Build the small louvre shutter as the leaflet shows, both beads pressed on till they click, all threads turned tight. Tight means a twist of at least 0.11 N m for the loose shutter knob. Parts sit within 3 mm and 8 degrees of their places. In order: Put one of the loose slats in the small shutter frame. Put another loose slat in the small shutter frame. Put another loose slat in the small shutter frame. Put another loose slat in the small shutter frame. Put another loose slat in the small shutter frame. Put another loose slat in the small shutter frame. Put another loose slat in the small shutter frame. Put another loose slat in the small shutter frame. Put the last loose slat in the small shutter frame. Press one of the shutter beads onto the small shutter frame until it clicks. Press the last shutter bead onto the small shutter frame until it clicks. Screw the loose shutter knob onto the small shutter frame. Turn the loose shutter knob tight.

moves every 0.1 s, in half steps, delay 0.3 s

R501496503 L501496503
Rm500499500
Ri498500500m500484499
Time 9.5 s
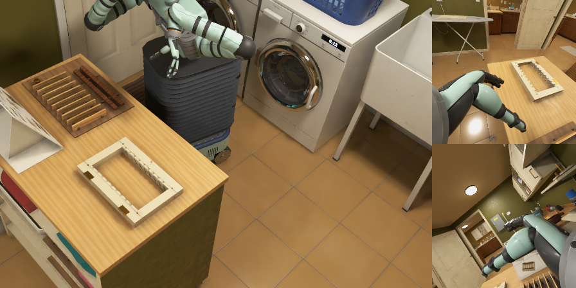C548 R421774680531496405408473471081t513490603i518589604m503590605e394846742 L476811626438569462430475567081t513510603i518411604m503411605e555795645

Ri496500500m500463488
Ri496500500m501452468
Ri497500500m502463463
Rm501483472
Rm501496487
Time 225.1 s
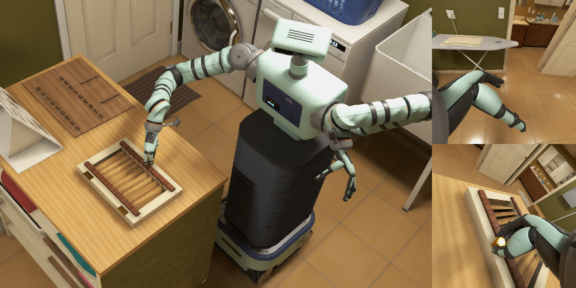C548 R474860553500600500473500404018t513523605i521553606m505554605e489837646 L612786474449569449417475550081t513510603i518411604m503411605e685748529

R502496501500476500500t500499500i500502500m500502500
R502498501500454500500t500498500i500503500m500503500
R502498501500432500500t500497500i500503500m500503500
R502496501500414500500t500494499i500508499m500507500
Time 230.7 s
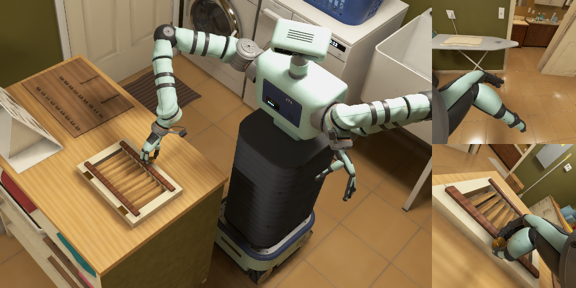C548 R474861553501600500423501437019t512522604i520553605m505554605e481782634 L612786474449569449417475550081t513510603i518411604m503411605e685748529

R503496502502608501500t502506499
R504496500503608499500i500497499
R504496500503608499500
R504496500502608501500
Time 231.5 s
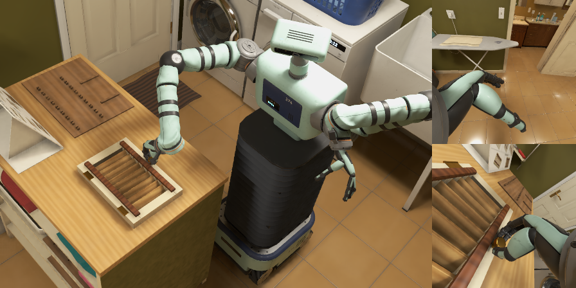C548 R474861553500600500442500581019t512522604i520553605m505553605e489787602 L612786474449569449417475550081t513510603i518411604m503411605e685748529

R502496501500608500500
R502496501498606499500
R502496501498606499500
R501496503498608499500
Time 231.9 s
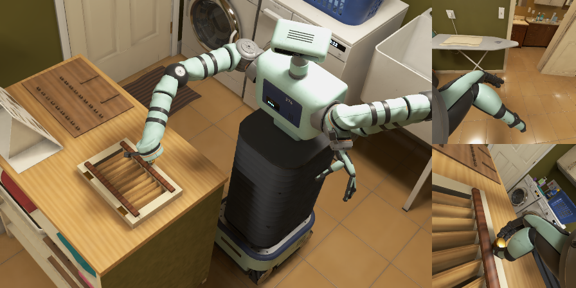C548 R474861553500600500520500598019t512522604i520553605m505553605e492794595 L612786474449569449417475550081t513510603i518411604m503411605e685748529

R500498504498608499500e467548567
R501498506498608499500
R500498504498608499500
R500496504498608499500
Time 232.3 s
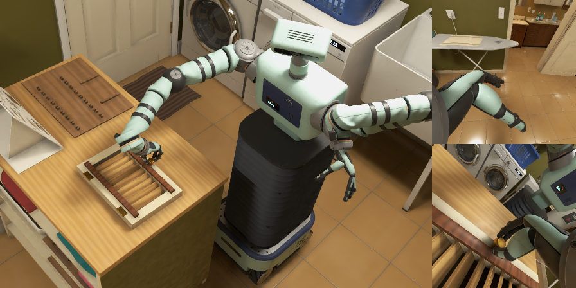C548 R474861552500600500585500553018t512522604i520553605m506554605e489802599 L612786474449569449417475550081t513510603i518411604m503411605e685748529

R500496504498608499500
R498496503498610499500e499568597
R500496504497610501500
R500496504497608501500
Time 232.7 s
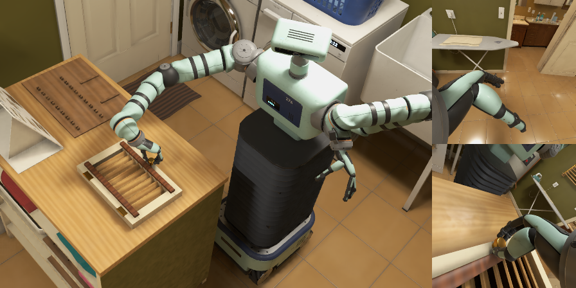C548 R474861552499600501597501475018t512522604i520552605m505553605e483814620 L612786474449569449417475550081t513510603i518411604m503411605e685747529

R500496504497608501500
R501496503497606501500
R501496503496594500500
R502496501496576500500e511524512
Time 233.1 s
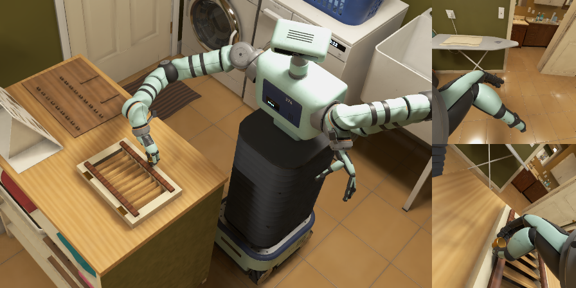C548 R474861553500600502547502412018t512522604i520552605m505554605e484827639 L612786474449569449417475550081t513510603i518411604m503411605e685748529

R502496501497544501500t503505499
R502496501500516500500
hold
hold
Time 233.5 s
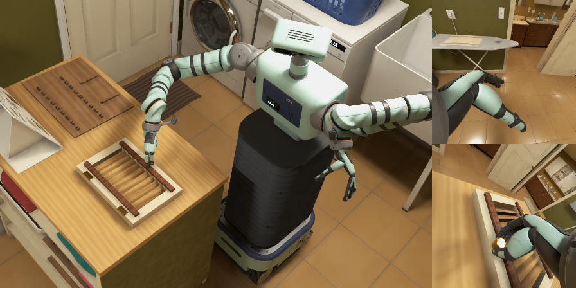C548 R474861553501600500479500402018t512522604i520552605m506554605e486832647 L612786474449569449417475550081t513510603i518411604m503411605e685748529

R501498503499496502500t502504499i500499500m499496499
R500498504501492503500t501501500m500499500
R500498504501486503500t500499500i500501500m500501500
R501498503499476502500i500501500m500501500
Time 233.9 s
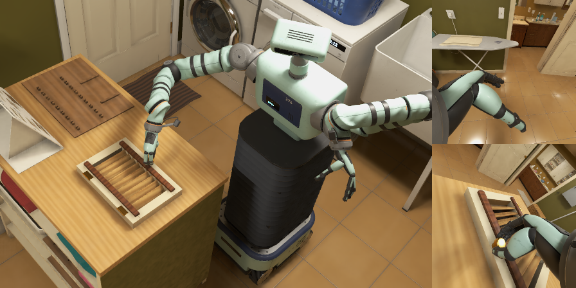C548 R474861553501600500472500404018t512522604i520552605m506554605e487833646 L612786474449569449417475550081t513510603i518411604m503411605e685748529

R501498503500458500500t499498500i500502500m500502500
R501498503501440498500t499497500i500502500m500503500
R501498503500422500500t500497500i500503500m500504500
R502496501500410500500t500498500m500502500
